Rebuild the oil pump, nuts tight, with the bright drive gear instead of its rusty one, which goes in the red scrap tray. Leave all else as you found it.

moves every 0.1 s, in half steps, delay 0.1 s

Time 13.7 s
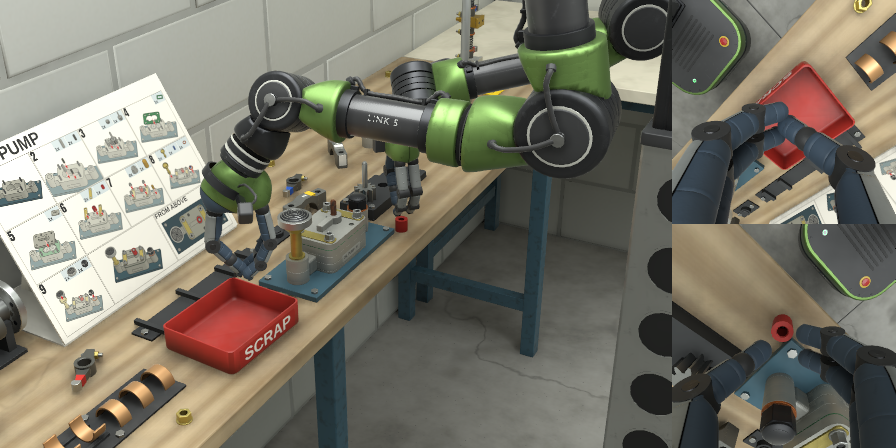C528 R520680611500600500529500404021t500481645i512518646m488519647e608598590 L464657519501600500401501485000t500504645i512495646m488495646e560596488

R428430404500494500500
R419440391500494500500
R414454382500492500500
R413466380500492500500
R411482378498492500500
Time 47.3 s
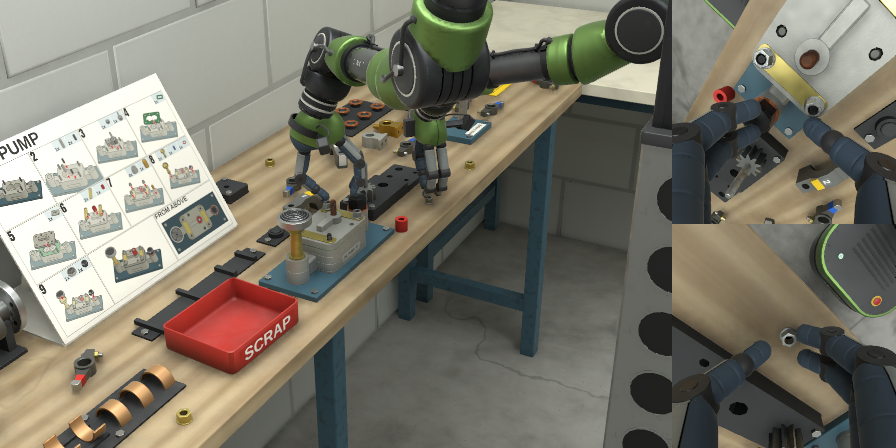C528 R535687639501600496530495405020t500481645i512518647m488518646e609598584 L494672604526596502404526493038t500528645i512473647m488473647e528593526

L523498454t500504501
L534500463
L536498484t500497499
L527498507t500496499
L511498527t500495499
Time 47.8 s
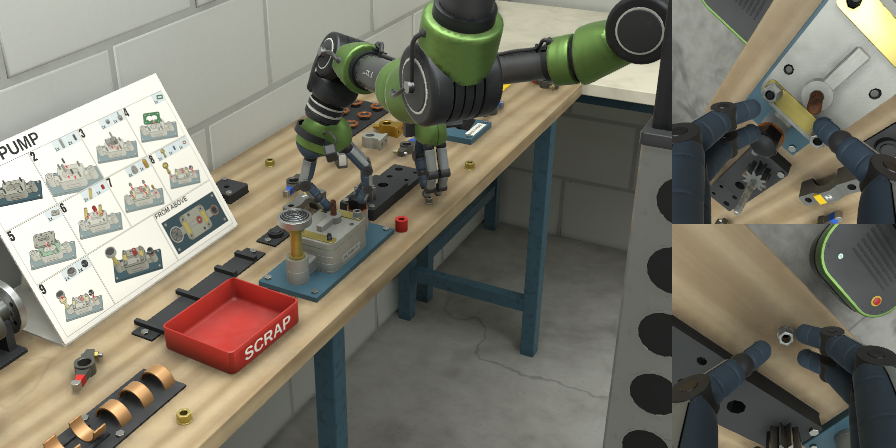C528 R536686638501600496530496405020t500481645i512518647m488518646e610598583 L498672598526597502404526493043t500533646i512473647m488473647e531595520

L494498540
L477498542t500499500
L466498537
L464500514t500506501
L471502493t500509502
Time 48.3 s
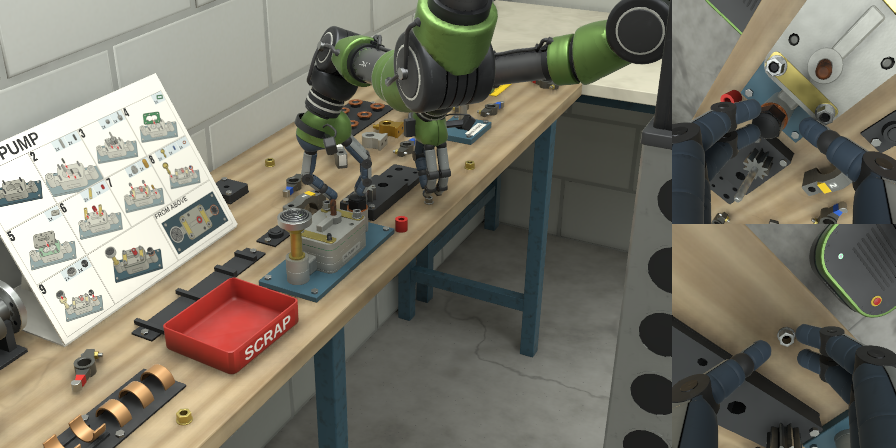C528 R536687639501600496530496405020t500481645i512518647m488518646e609598584 L496671605526597502404526493032t500522644i512473647m488473647e529593526

L489502471
L507500458t500505501
L523498456
L532498463
L536498484t500497500
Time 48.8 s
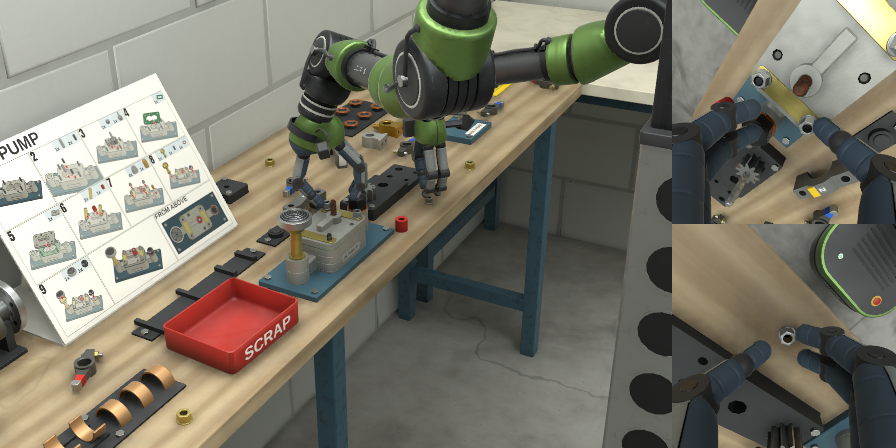C528 R535686638501600496530496405020t500481645i512518647m488518646e610598583 L496672599526597502404526493044t500534646i512473647m488473647e530595521

L529498507t500496500
L513500528t500496500
L496498540
L477498542t500499500
L466498535t500503500
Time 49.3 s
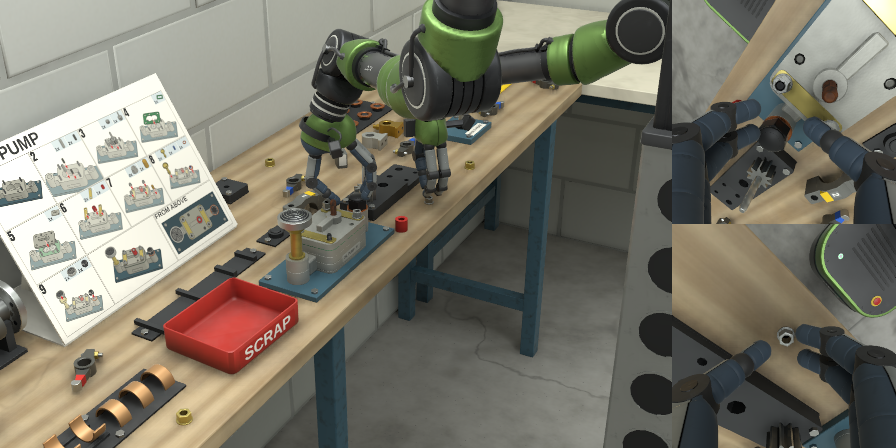C528 R536686638501600496530496405020t500481645i512518647m488518646e609598584 L498671603526597502404526493033t500523645i512473647m488473647e530593524

L464500514t500506501
L469498493t500509502
L487500470t500509502
L505498458t500506501
L523500456t500503500
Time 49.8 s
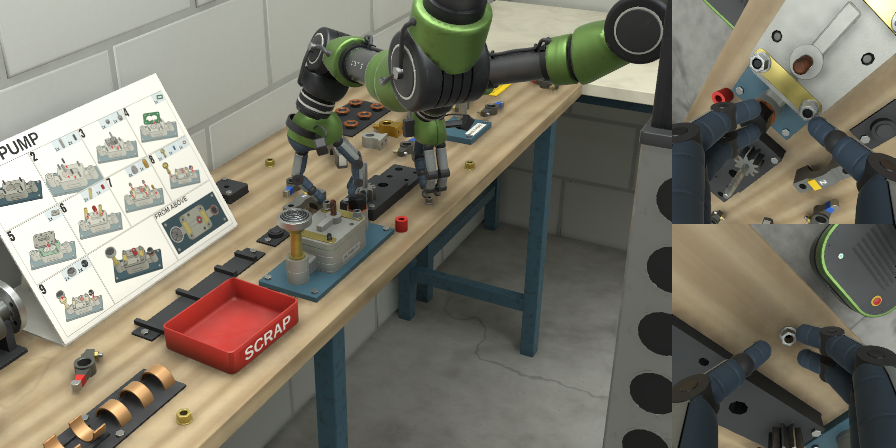C528 R535687639501600496530496405020t500481645i512518647m488518646e609598584 L494671602526597502404526493042t500532646i512473647m488473647e529593525

L532498465
L536500484t500497499
L527498507t500496499
L513498526t500495499
L496498540t500496500
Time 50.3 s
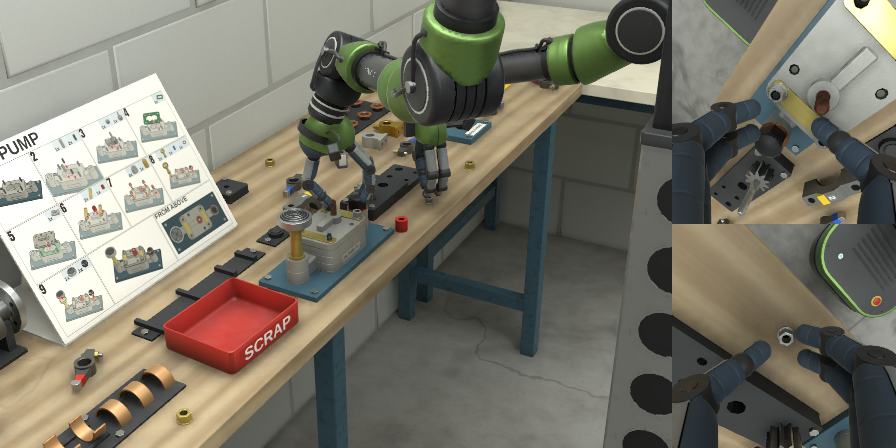C528 R536686638501600496530496405020t500481645i512518647m488518646e609598583 L499671599526597501404526493039t500529645i512473647m488473647e531595521

L477498542t500498500
L466498537
L464500514t500505501
L471500493t500508502
L489500471t500507502
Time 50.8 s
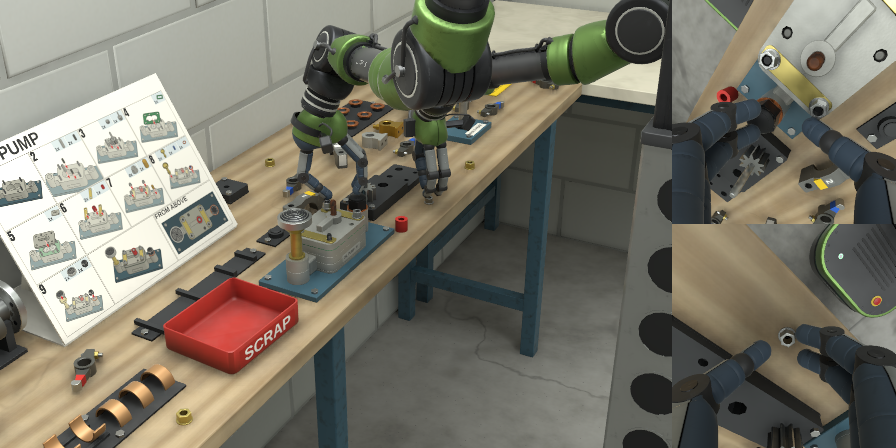C528 R536687639501600496530496405020t500481645i512518647m488518646e609598584 L494671605526597501404526493035t500525645i512473647m488473647e528592527

L507500458t500506502
L523498456
L532500463
L534500484t500497499
L529498507t500495499
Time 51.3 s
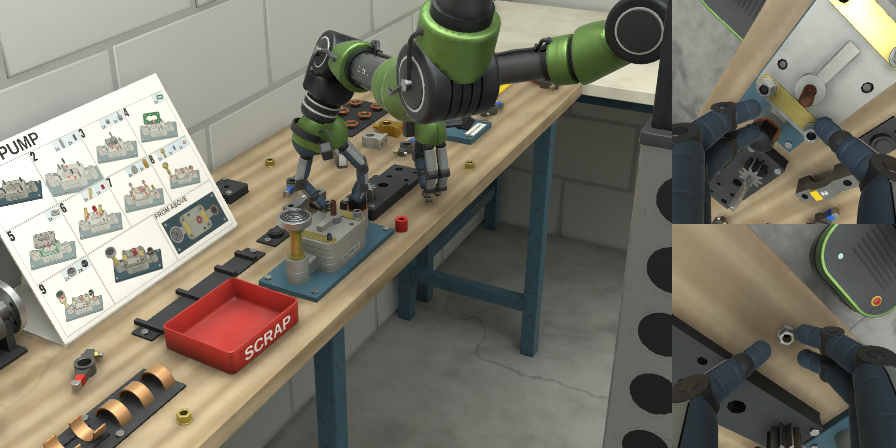C528 R536686638501600496530496405020t500481645i512518647m488518646e610598583 L497671598526597502404526493042t500532647i512473647m488473647e531595520

L513498528t500496499
L496498540t500496499
L479498544
L471498541t500503500
L475500525t500506501
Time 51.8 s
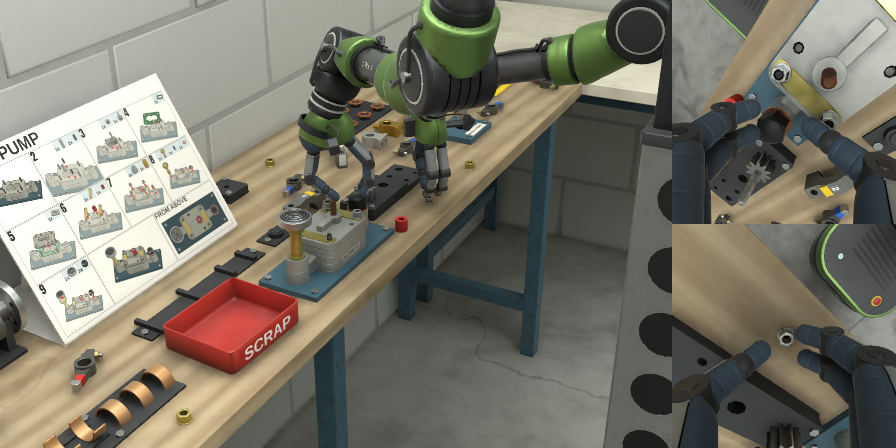C528 R536686639501600496530496405020t500481645i512518647m488518646e609598584 L497671605526597502404526493033t500523644i512473647m488473647e529593526

Lt500507502
Lt500503501
hold
Lt500499500
hold
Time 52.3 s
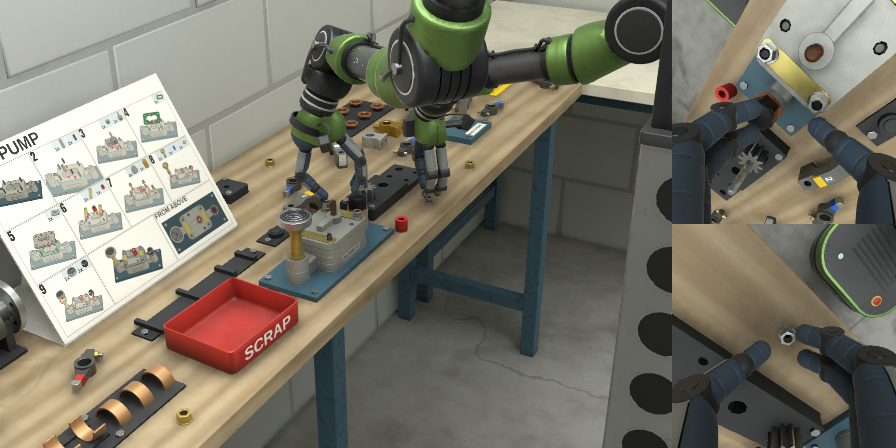C528 R536686639501600496530496405020t500481645i512518647m488518646e610598583 L495671606526597502404526493039t500529646i512473647m488473647e528592528

L498500498
L493500489
L488500477
L496500463
L507498456
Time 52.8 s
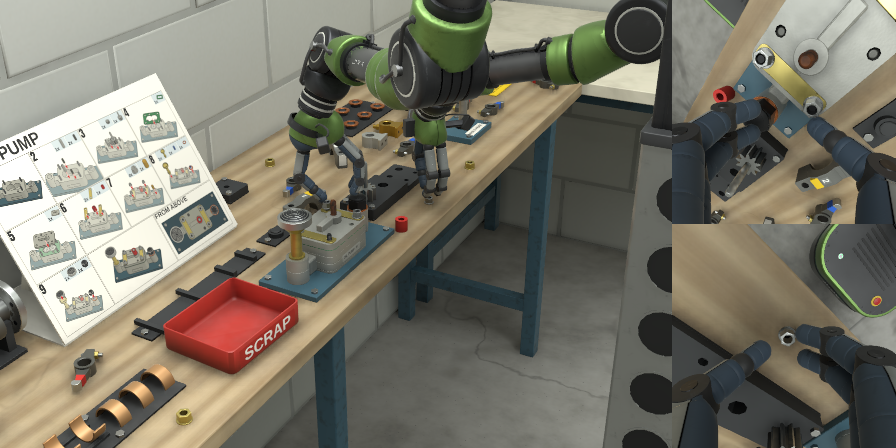C528 R535687639501600496530496405020t500481645i512518647m488518646e609598583 L494671604526597502404526493038t500528646i512473647m488473647e528593526

L521500456
L532502461
L536504480
L534502504t500495499
L515500526
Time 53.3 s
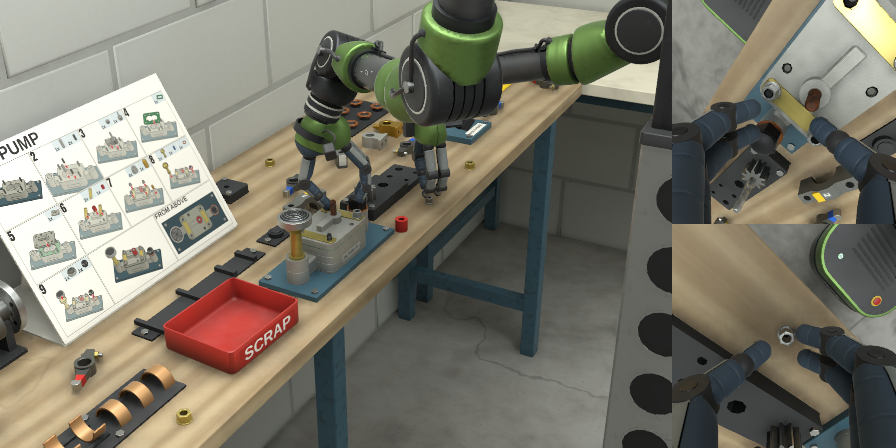C528 R536686638501600496530496405020t500481645i512518647m488518646e610598583 L498671599526597502404526493039t500529646i512473647m488473647e531595520

L498498538t500499500
L478498540
L466498535
L464500512t500506501
L473502491t500509502
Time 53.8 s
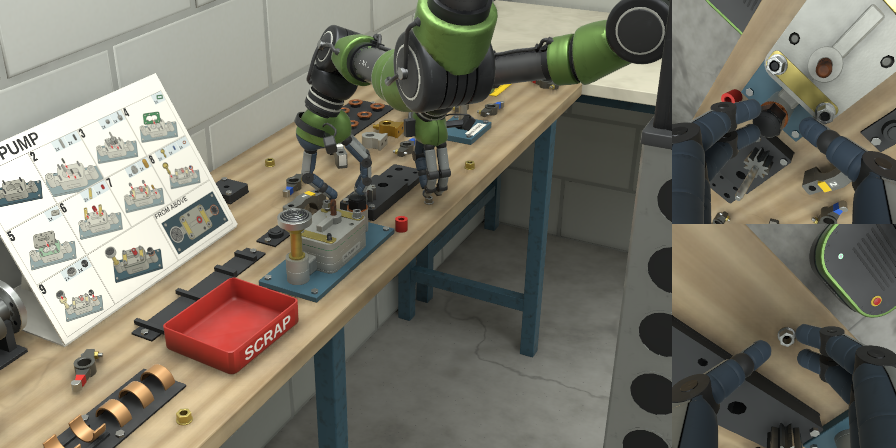C528 R536687639501600496530496405020t500481645i512518647m488518646e609598584 L495671605526597502404526493034t500524645i512473647m488473647e528592527

L489500469t500507501
L507498458t500505501
L523498458
L532500463
L534500484t500497500
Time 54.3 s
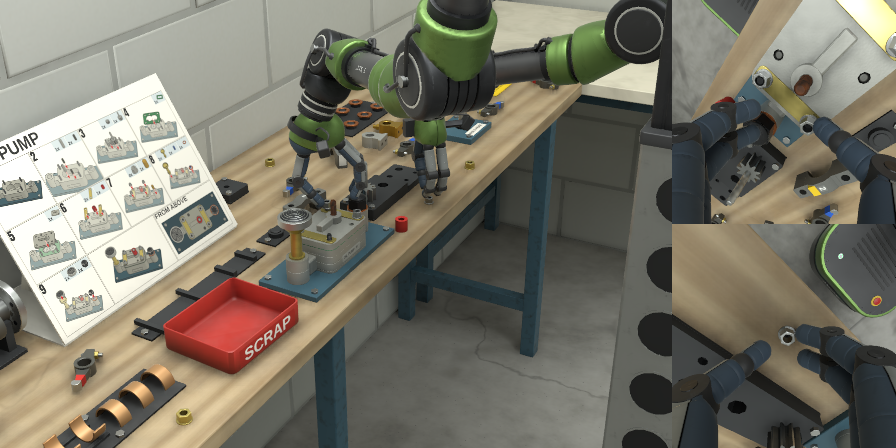C528 R535686638501600496530496405020t500481645i512518647m488518646e610598583 L496671599526597502404526493044t500534646i512473647m488473647e530595521

L530500505t500495499
L513498528t500496499
L496498540t500497499
L477498542t500499500
L466498535
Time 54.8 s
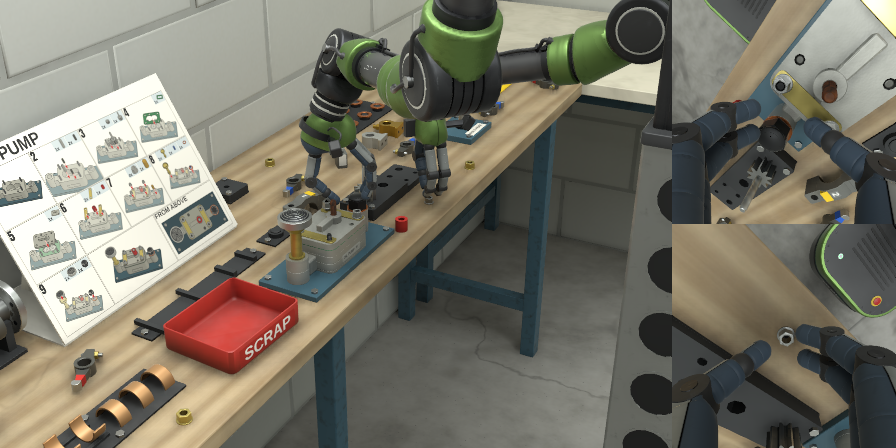C528 R536686638501600496530496405020t500481645i512518647m488518646e609598584 L498671603526597502404526493033t500523644i512473647m488473647e530594524

L464500514t500506502
L473502493t500509502
L489500471t500508502
L507500458
L523498456
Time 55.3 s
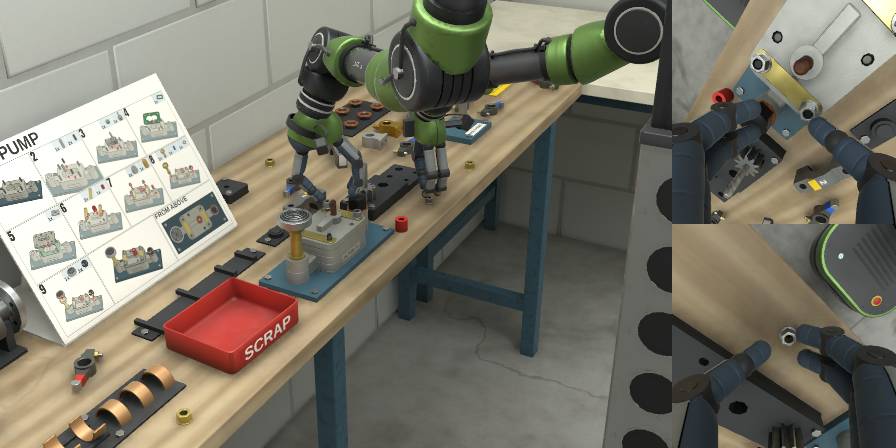C528 R535687639501600496530496405020t500481645i512518647m488518646e609598583 L494671603526597502404526493042t500532646i512473647m488473647e529593525

L532500463
L534500484t500497499
L529498507t500495499
L513498528t500496499
L496498540t500496499
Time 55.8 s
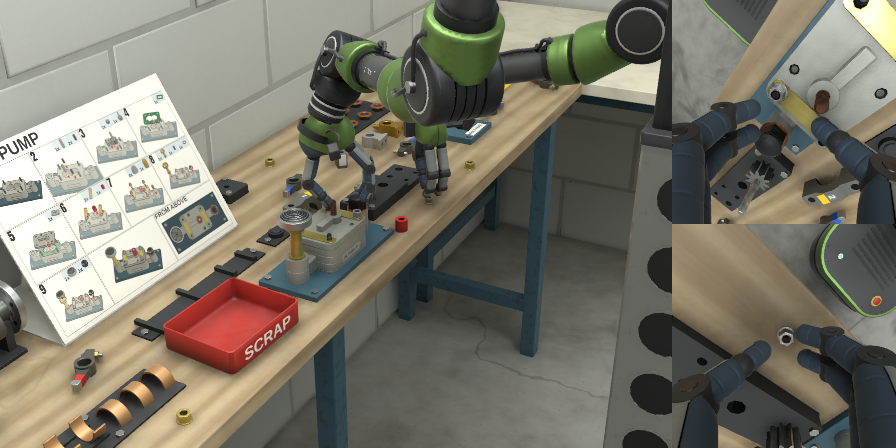C528 R536686638501600496530496405020t500481645i512518647m488518646e609598583 L499671599526597501404526493039t500528646i512473647m488473647e531595521

L479498544
L471498541
L475500525t500506502
Lt500508502
Lt500503501
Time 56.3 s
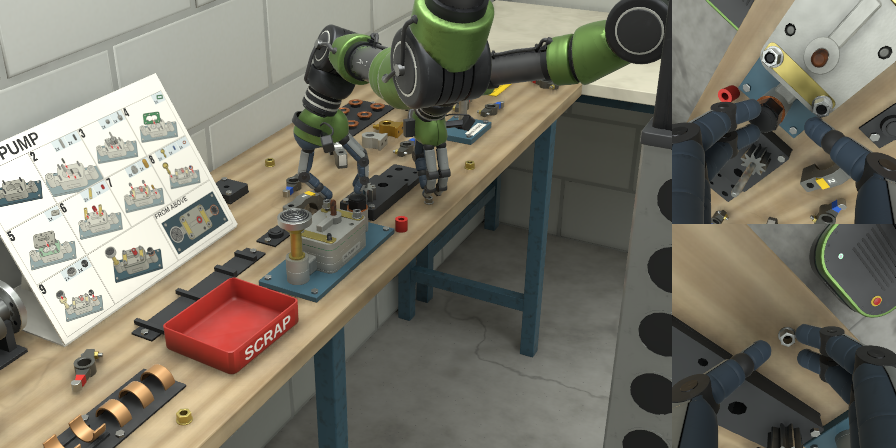C528 R535687639501600496530496405020t500481645i512518647m488518646e609598584 L495671606526597501404526493038t500528646i512473647m488473647e528592528

hold
Lt500499500
hold
L500498500t500495500i500504500m500504500
L496490498500500504500t500494500i500505500m500505500
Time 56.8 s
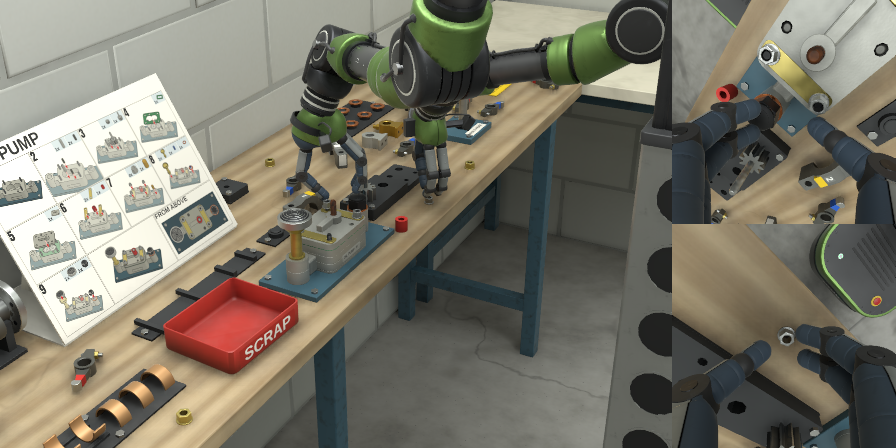C528 R536686639501600496530496405020t500481645i512518647m488518646e610598583 L495671606526597502404526493037t500528646i512473647m488473647e528592528

L493484493499500508500i500505500m500505500
L487486487498500514500t500494500i500505500m500505500
L484494482500500520500t500499500i500501500m500501500
L482502478499500524500t500495498i500503499m500503499
L480508478499500524500t500498500i500503500m500503500
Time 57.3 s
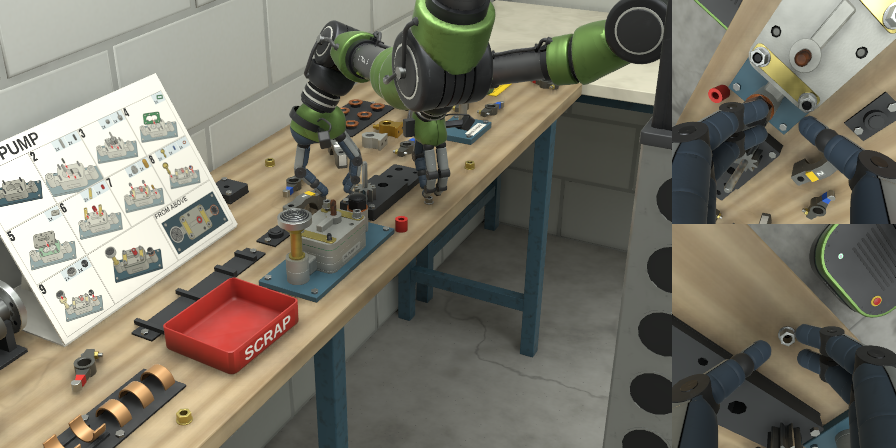C528 R536687639501600496530496405020t500481645i512518647m488518646e610598583 L492670604517599501402517493025t500521645i512479647m488479647e530593526

L482512480498500522500t500496499i500502499m500502499
L484514484498500520500t500495499i500504499m500504499
L489518487498500514500t500501500i500499500m500499500
L495520491t500499500i500502500m500502500
L499516494t500503501i500500501m500500501
